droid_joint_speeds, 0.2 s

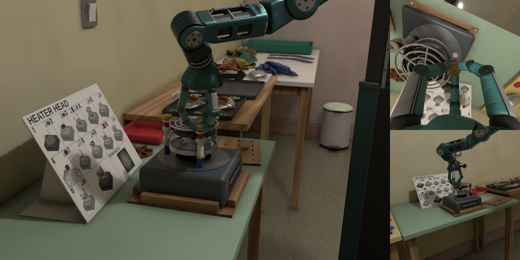R joints 32 54 30 -29 -112 -48, 475 -310 203, 0 0 -100, 98 20 0, 18, tips 0 -17 151, 14 8 151, -17 10 151. Torso joints 839. Base. Camera 1310 316 517, -75 -58 -30, -61 79 1

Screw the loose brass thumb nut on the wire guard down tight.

[0.01, 0.00, 0.00, 0.04, -0.05, 0.07, 0.86, 0.000, 0.000, 0.000, 0.000, 0.000, 0.000, 0.000, 0.000, 0.000, 0.000, 0.000, 0.000, 0.00]
